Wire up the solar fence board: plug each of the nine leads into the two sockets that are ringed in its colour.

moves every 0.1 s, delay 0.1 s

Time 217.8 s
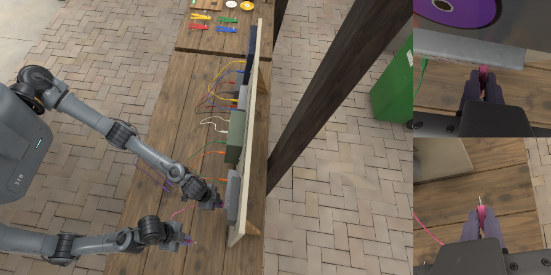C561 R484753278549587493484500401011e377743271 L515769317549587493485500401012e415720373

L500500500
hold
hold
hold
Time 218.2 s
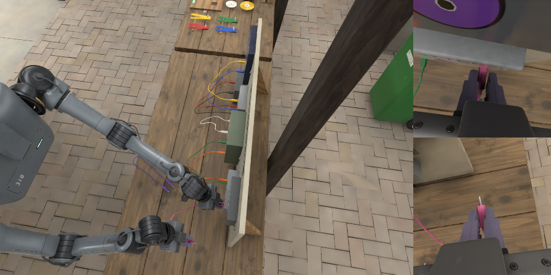C561 R485753278549587493484500401011e377743271 L515769317549587492485500401022e415721374

hold
hold
hold
L499500500
L495501500
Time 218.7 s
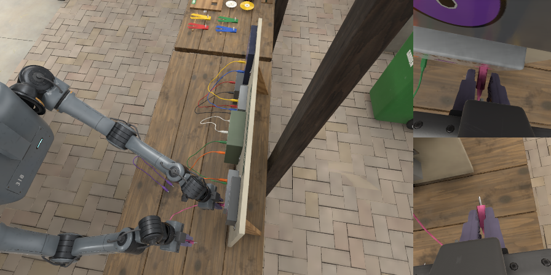C561 R485753278549587493484500401011e377743271 L515769317549587492485500401022e415721374

L491503501
L489503502
L489503502
L490502502
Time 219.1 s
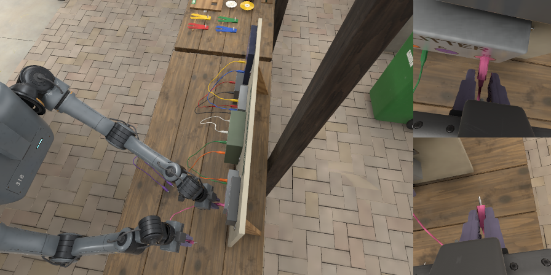C561 R485753278549587493484500401011e377743271 L510770317549587492485500401022e412726377

L490503502
L490503501
L490503501
L494502501
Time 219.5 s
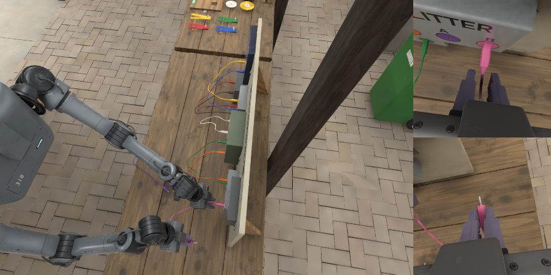C561 R485753278549587493484500401011e377743271 L506772318549587492485500401022e409730379

hold
hold
L501499500500500500487
hold
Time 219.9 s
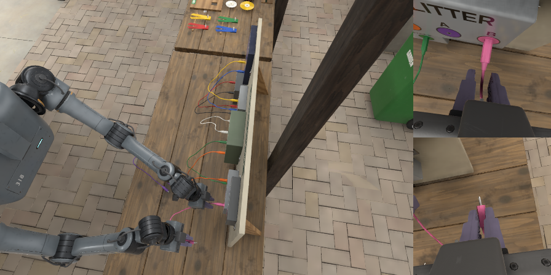C561 R485753278549587493484500401011e377743271 L506772318549587492485500401022e408730379

hold
hold
hold
hold
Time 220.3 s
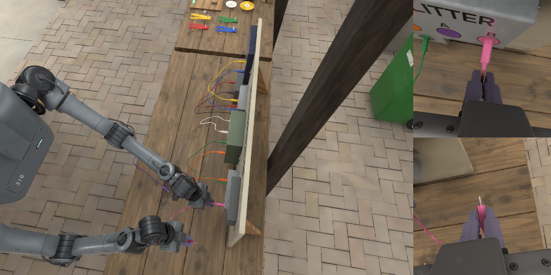C561 R485753278549587493484500401011e377743271 L506772318549587492485500401007e408730379

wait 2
L502500500
L505500499
L507499499500500499500
L508498499
L509497498500500498500
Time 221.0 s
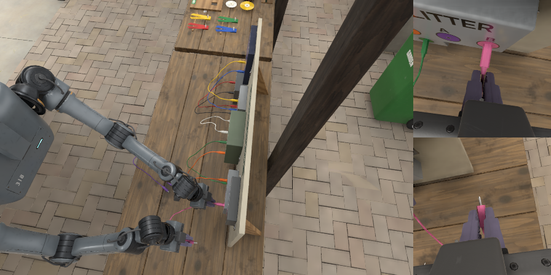C561 R484753278549587493484500401011e377743271 L508772318550587493485500401008e410728378

L510496498
L510496498499500498497
L511495498
L511495498
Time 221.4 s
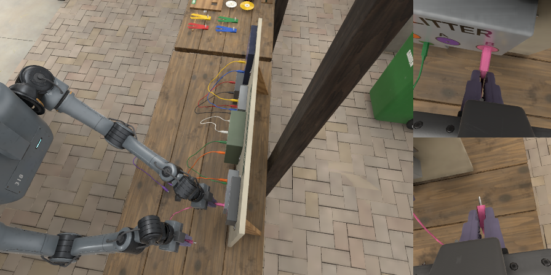C561 R484753278549587493484500401011e377743271 L508772318550586493485501401009e411727377

L512495498
hold
hold
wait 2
L508497498499500498500
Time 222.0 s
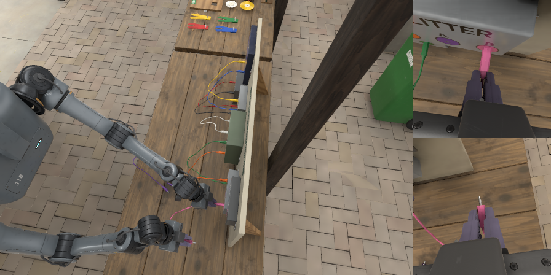C561 R484753278549587493484500401011e377743271 L508772318549587493485501401008e411727377

L504499499499500499500
L501500499
L499500500
hold
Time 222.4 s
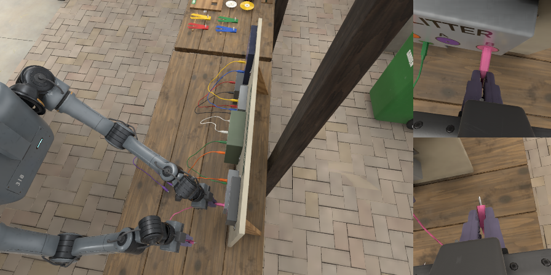C561 R485753278549587493484500401011e377743271 L508772318550586492485500401008e410728378

L499501500500500500500
hold
hold
L499500500500500500513
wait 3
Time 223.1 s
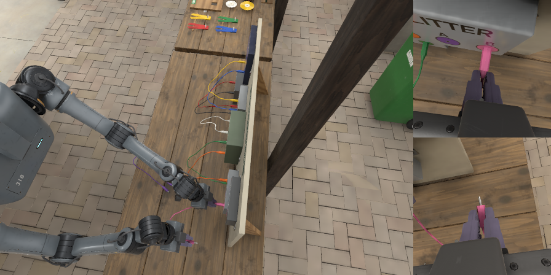C561 R485753278549587493484500401011e377743271 L508772318550586492485500401008e410728378

hold
hold
hold
hold
R503494504 L496495501
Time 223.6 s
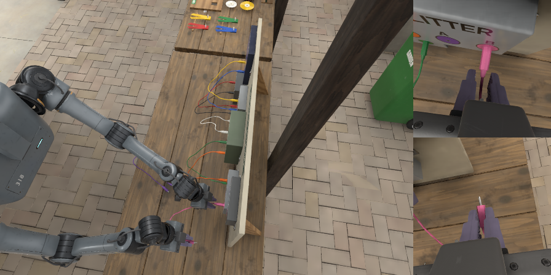C561 R485753278549587492484500401011e377743271 L508772318550586492485500401021e410729378

R508482512 L490486503
R513471520 L488482512
R516466524 L490484527
R516467523 L493487538
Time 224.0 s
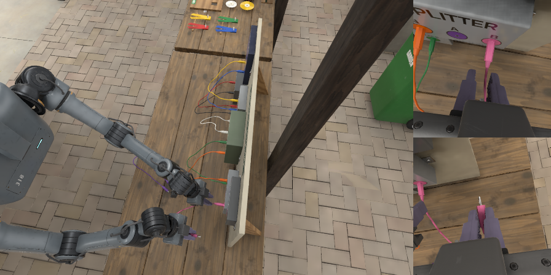C561 R491740287549587492485500401011e385737274 L503764326550586492485500401021e406734383

R512474519 L495490542
R508483512 L496491543
R503493505 L497492543
R500499501 L497492538
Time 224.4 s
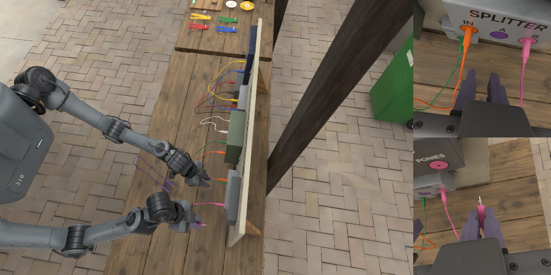C561 R494734291549587492484500401011e391732277 L501761343550586492485500401021e400740390

L497494530
L499496519
L500499508
hold
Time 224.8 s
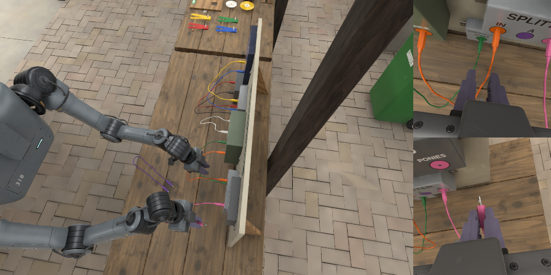C561 R493734291549587493484500401011e391732277 L501759352550586492485500401021e397742392

hold
hold
R509503510
R518505520
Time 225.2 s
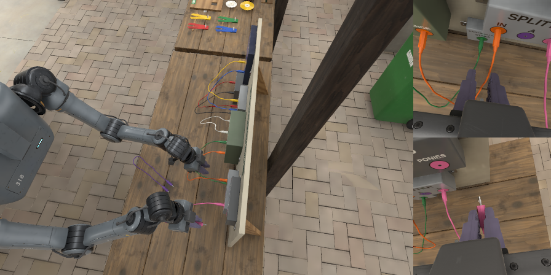C561 R495735293549587493485500401011e392731277 L500759352550586492485500401021e397742392

R523506525
R524506525
R523505518
R521502509
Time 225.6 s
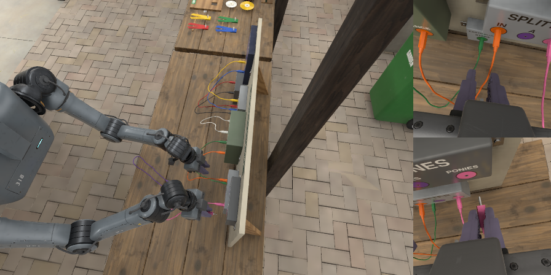C561 R505737303549587492484500401011e399723280 L501759352550586492485500401021e397742392

R516500503
R512500500
R509500498
R508499498
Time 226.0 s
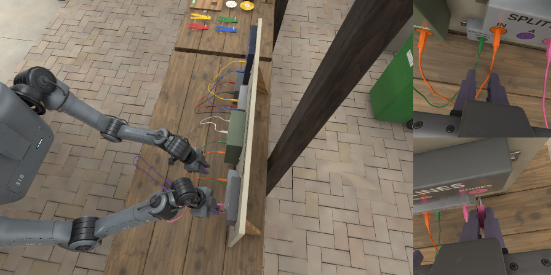C561 R511737303549587493485500401011e403718281 L501759352550586492485500401021e397742392

R508499499
R507499499
hold
hold
